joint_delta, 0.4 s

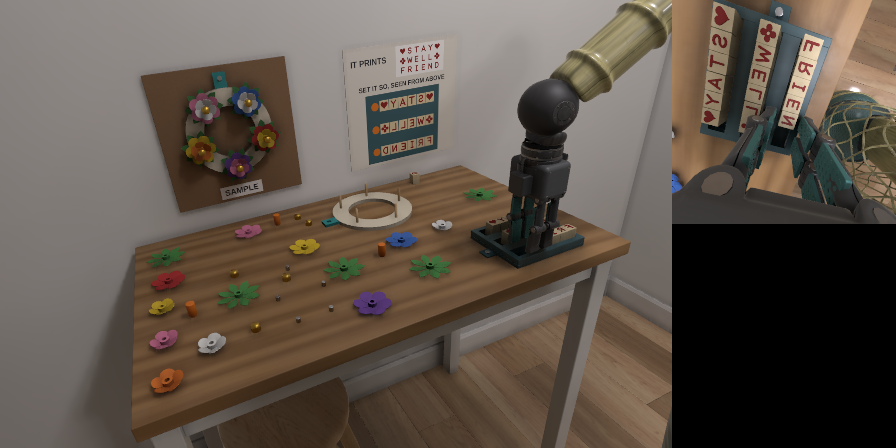R joints 140 44 27 135 -78 -52 -13, 522 -238 827, 0 -1 -100, -99 17 0, 31. Torso joints 528. Base. Camera 123 391 1235, 77 -44 -46, -53 -84 -9

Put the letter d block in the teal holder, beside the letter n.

R510519520427572482492500 B500500500
